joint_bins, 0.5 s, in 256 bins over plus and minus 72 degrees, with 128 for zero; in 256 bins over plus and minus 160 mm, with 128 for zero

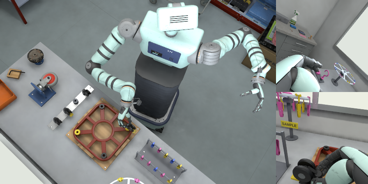R joints 53 35 -49 118 49 -102 143, 511 -31 975, 27 54 -79, 89 -45 0, 14, tips 13 25 105, 17 51 105, 3 52 105. L joints -63 35 80 138 120 -39 81, 219 498 1185, 85 -50 -19, -48 -87 13, 81, tips 13 10 103, 18 -89 104, 3 -89 105. Torso joints 263. Base. Camera 858 117 2313, -38 -12 -92, -39 92 4

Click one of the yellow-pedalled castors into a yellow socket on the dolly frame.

125 130 128 128 125 136 124 0 128 128 128 128 128 128 128 128 128 128 128 128 128 128 128 128 255 128 128 128 128 128 128 128 128 128 128 128 128 128
